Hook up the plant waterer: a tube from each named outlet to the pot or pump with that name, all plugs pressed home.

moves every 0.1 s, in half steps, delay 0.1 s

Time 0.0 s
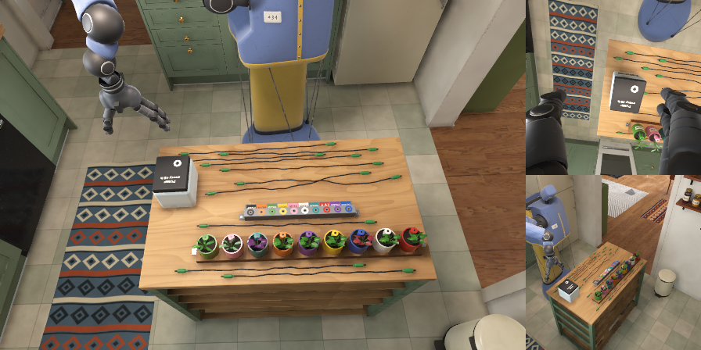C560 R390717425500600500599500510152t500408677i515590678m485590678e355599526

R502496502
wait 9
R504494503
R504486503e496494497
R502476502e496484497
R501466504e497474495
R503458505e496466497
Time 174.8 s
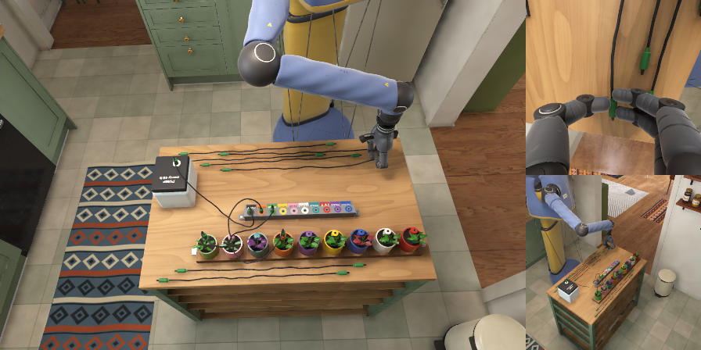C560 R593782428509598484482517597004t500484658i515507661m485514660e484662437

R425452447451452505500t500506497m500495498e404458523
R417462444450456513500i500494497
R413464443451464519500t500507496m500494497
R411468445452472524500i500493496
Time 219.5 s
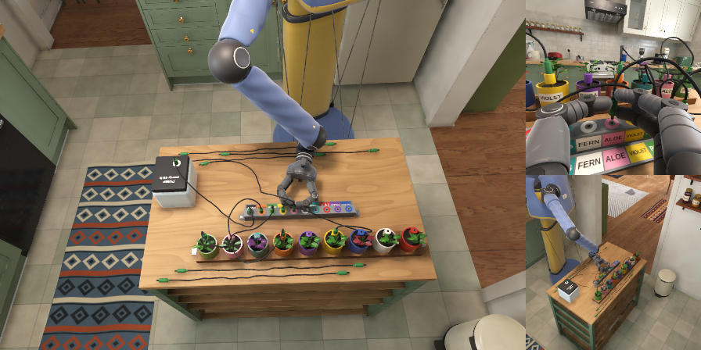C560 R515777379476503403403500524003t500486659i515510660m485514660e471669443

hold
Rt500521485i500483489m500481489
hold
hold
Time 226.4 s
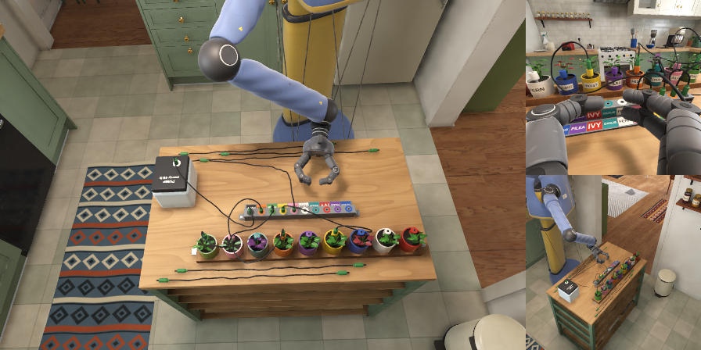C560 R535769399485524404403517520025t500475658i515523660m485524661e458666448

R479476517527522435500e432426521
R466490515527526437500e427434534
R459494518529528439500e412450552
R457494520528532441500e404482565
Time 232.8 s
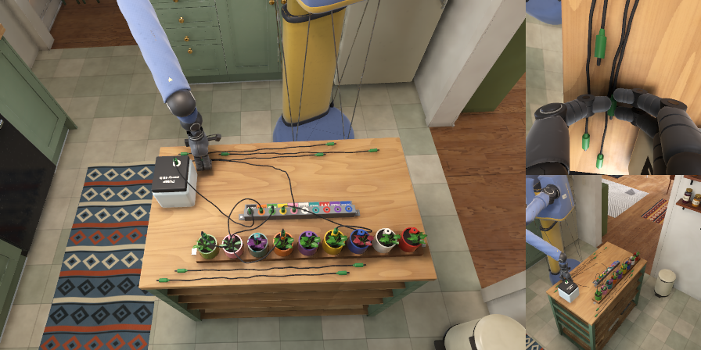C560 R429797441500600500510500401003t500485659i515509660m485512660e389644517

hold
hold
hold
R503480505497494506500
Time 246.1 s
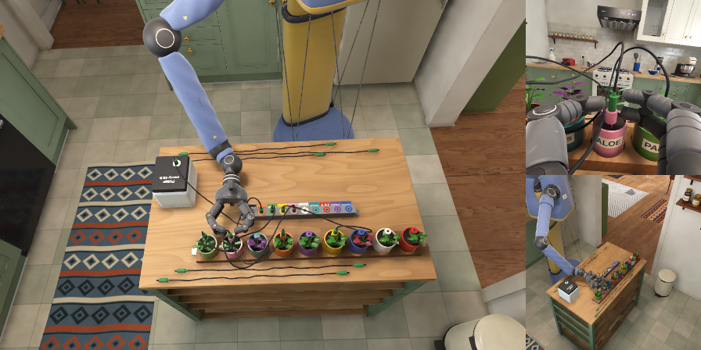C560 R461766355502499400400492498023t500477659i515523660m485522660e413678488

R507464594516488518500
R523462594515478536500
R542470587514468555500
R554482574513462564500
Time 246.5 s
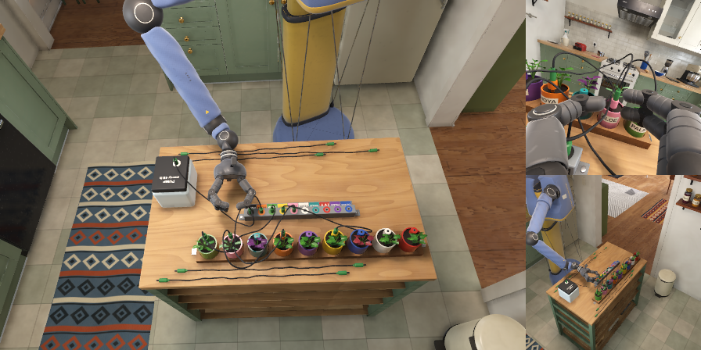C560 R466760375514513402407467482023t500477659i515523660m485522660e400663501

R558492563511460568500
R559498557507458568500
R559500555505456565500
R561504553503452563500
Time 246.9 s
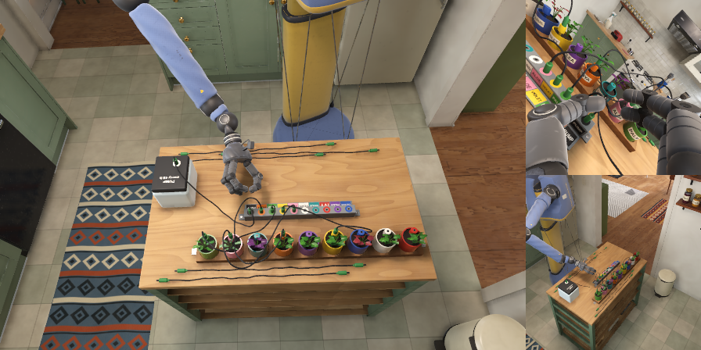C560 R479760388531530410443430457023t500477659i515523660m485522660e393653510

R561504551500450561500
R561508551498450560500
R566510550498448560500
R564510547496446556500
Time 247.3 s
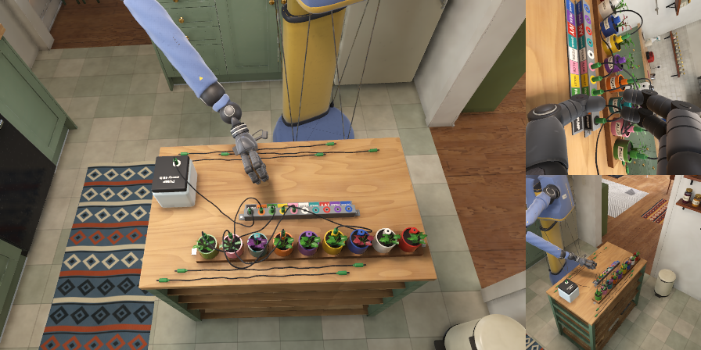C560 R493763399544546423498414448023t500477659i515523660m485522660e391648514

R562510549494442554500
R562510549492442553500
R562512549493440551500
R562512547491438549500
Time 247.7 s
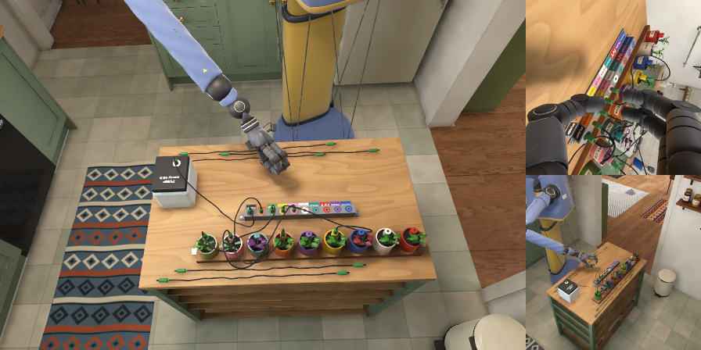C560 R507766410552561440551422465023t500477659i515523660m485522660e391647513

R558514547491438547500
R556514546490436545500
R556512546490436543500e520508456
R554514546490436541500
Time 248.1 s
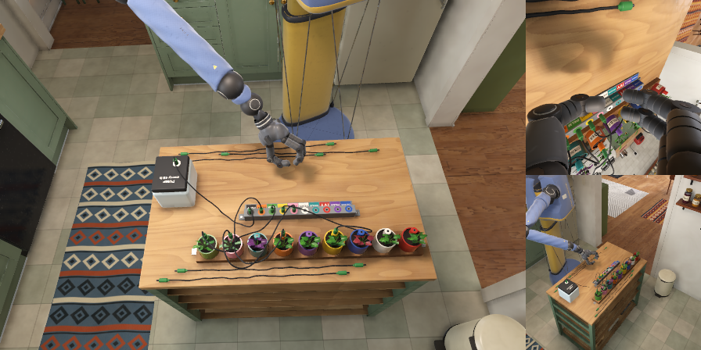C560 R518770420552574458582442500023t500477659i515523660m485522660e394649507

R558514549490426545500
R554516546490428541500
R548516545491432537500
R546514543491432535500
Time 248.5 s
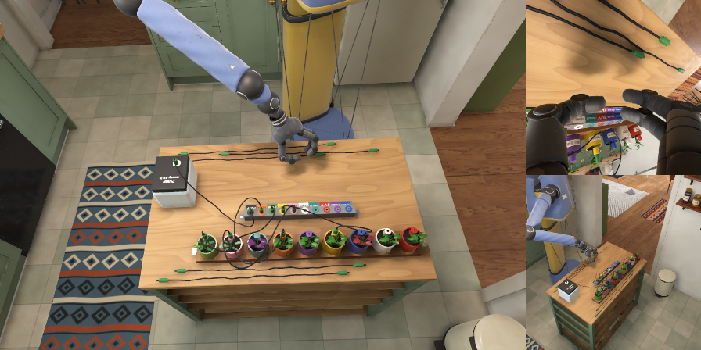C560 R529775430545586477581471550023t500477659i515523660m485522660e402653494

R543516540493430535500e556508421
R539516538493430535500
R538518534493430535500
R536522533495430534500
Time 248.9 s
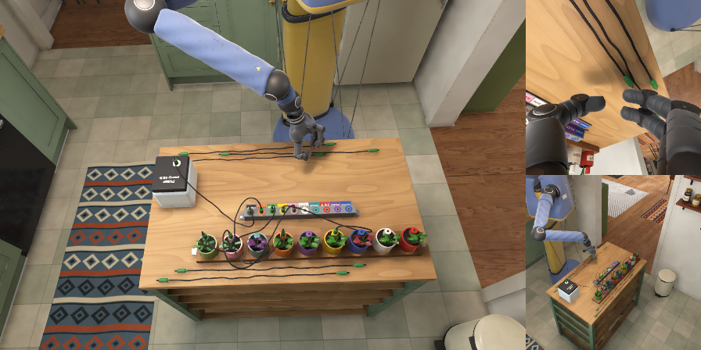C560 R537779439530595491549493587023t500477659i515523660m485522660e416655477

R532522531497432534500
R527526526499440532500e597508415
R520532519500452530500
R515532510500468528500
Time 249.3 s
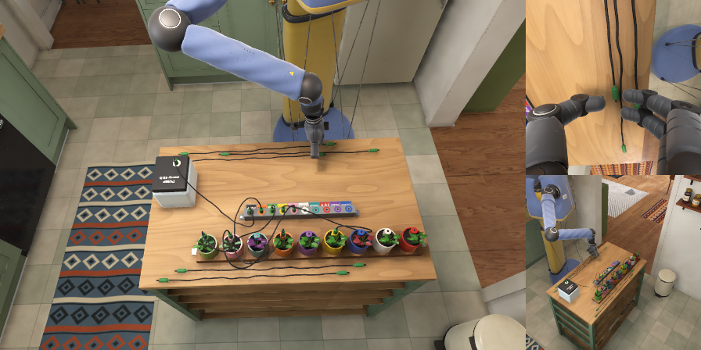C560 R541786444510599499507501600023t500477659i515523660m485522660e435657460

R509528505501482522500
R506518503502492512500
hold
hold
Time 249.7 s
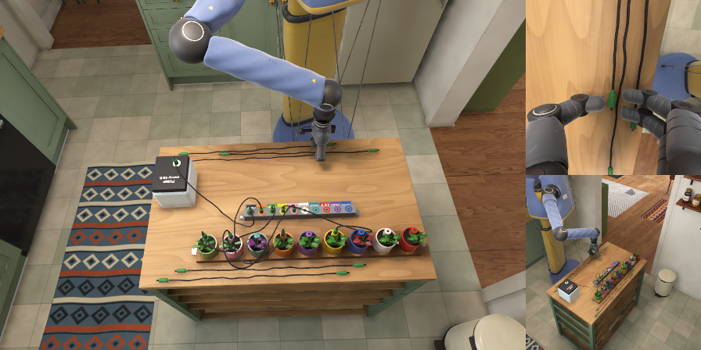C560 R542790444500600500498500600023t500477659i515523660m485522660e445659453

R501496504
R502498502
R504510503500502502500
R504522503
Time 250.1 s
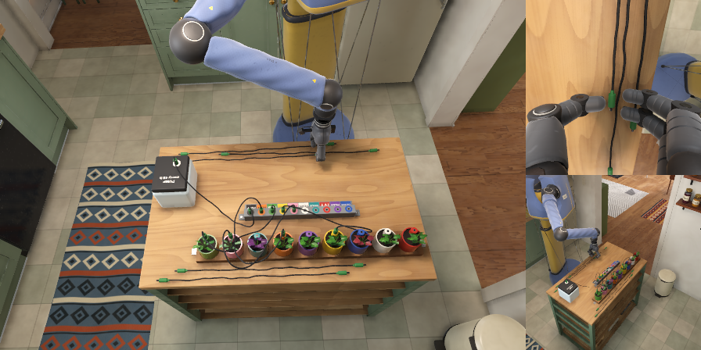C560 R542791444500600500499500600023t500477659i515523660m485522660e446660453

R504528503
R502524502
R499516504
R499506504
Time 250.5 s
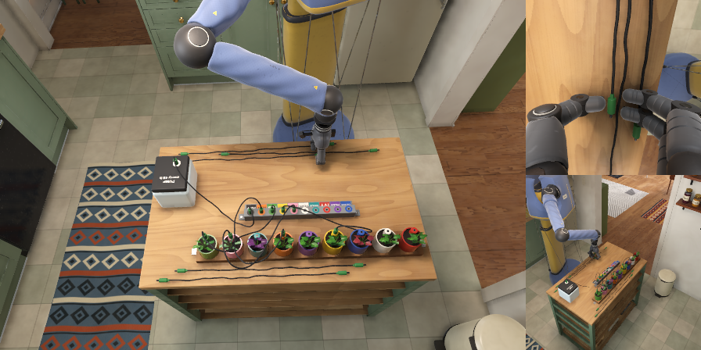C560 R542797444499600500499500600023t500477659i515523660m485522660e447663453

hold
R502498502
Rt500504500i500496500m500496500
Rt500505500i500495500m500495500
Ri500495500m500495500
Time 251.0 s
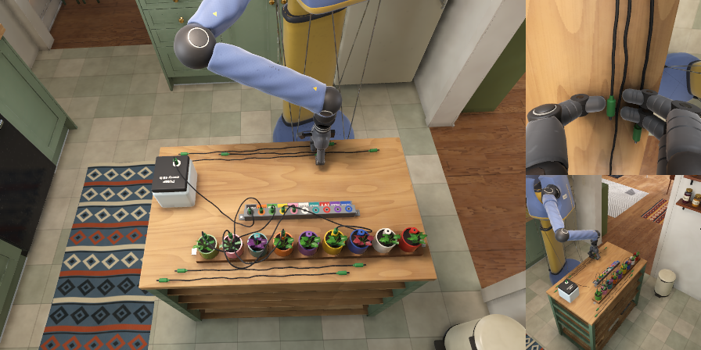C560 R542797444499600500499500600020t500478659i515521660m485521660e447663453

Rt500503500i500495500m500495500
Rt500503500i500495500m500495500
Rt500503500i500495500m500495500
Rt500504500i500495500m500495500
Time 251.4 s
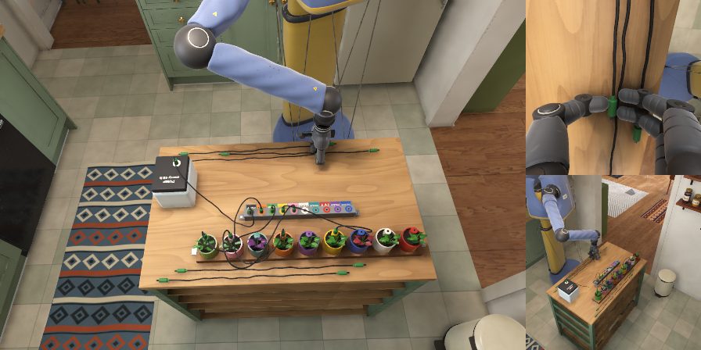C560 R542797444499600500499500600010t500483659i515515660m485515660e447663453

Rt500499500i500495500m500495500
Rt500498499i500494499m500494499
Ri500494499m500499499
Ri500494499
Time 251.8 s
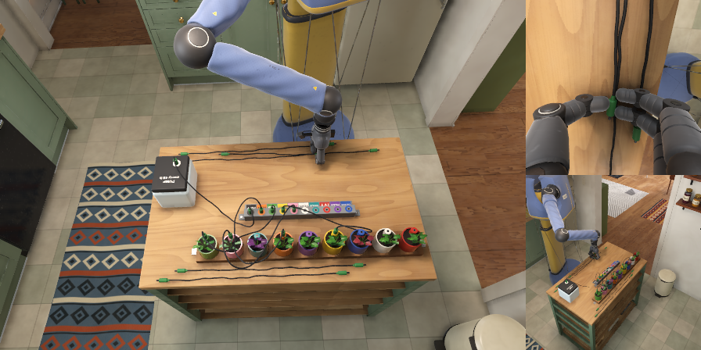C560 R542797445499600500499500600008t500481659i515511661m485512661e447663453

Ri500494499
Ri500494499
Rt500501500i500497499m500499500
Rt500510496i500492495m500492496
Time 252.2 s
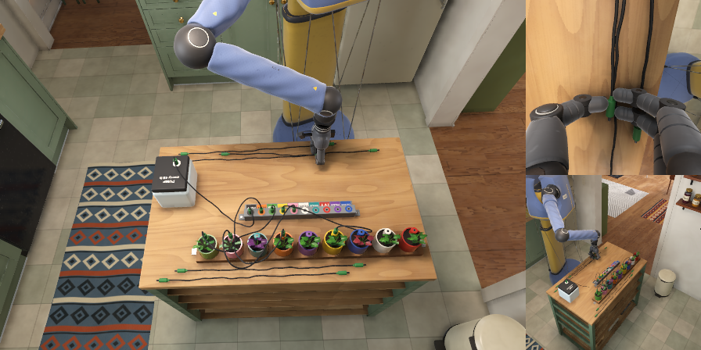C560 R542797445499600500499500600007t500481658i515508661m485513660e447663453

Rt500519490i500486490m500485492
Rt500524485i500480486m500480488
R502500502
R500504502t500522486
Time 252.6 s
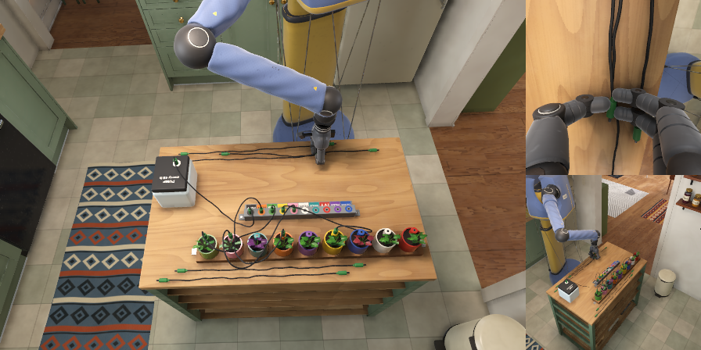C560 R543797444499600500499500600002t500484658i515507660m485511660e447663453

Rt500522485
Ri500480487
hold
hold
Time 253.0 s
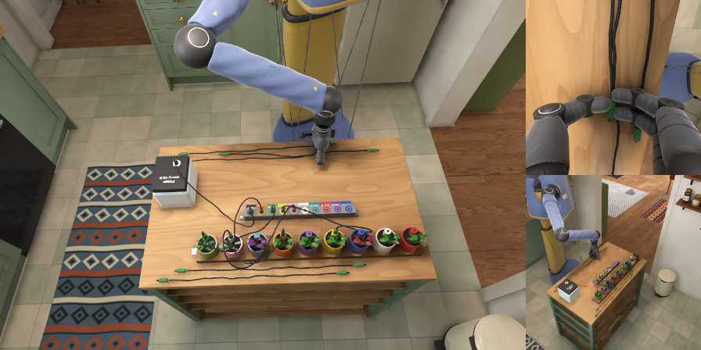C560 R543797444499600500499500600002t500485658i515507660m485511660e447664453

R500492502
R502482502
R508466503e496484499
R512458504e499474496
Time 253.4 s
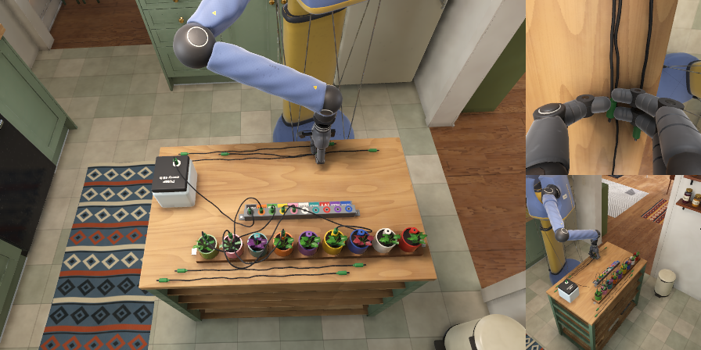C560 R543794444499600500499500600001t500485658i515506660m485511660e447662453

R510470503e503484496
hold
hold
hold
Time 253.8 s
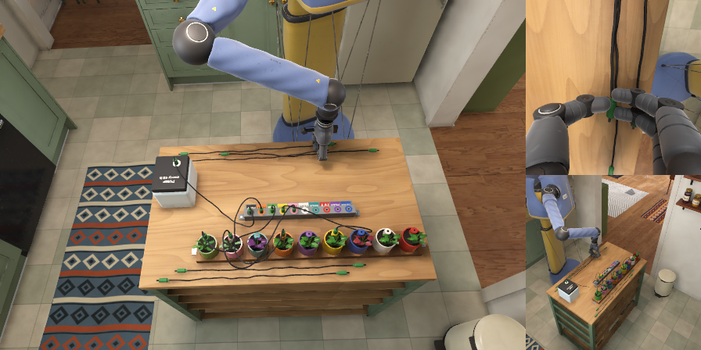C560 R544790444499600500499500600001t500485658i515506660m485511660e447659452

hold
hold
hold
hold
R508476503498500498500
